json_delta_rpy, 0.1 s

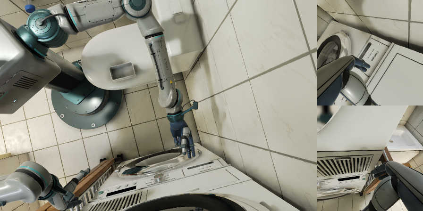R 509 -50 579, 16 40 -90, 43 -85 -30, 93, tips 15 -10 122, 21 103 119, 4 105 123, -13 105 119, -28 101 98. L 683 270 448, 76 -58 30, -42 -9 90, 93, tips 15 10 122, 24 -103 119, 6 -105 123, -9 -31 79, -19 -32 71. Camera 515 274 1306, -5 4 -100, 67 74 0

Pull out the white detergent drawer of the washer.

{"left": {"position": {"x": 0.6, "y": 2.3, "z": -17.6}, "rotation": {"roll": -2.6, "pitch": 0.5, "yaw": 2.4}}}
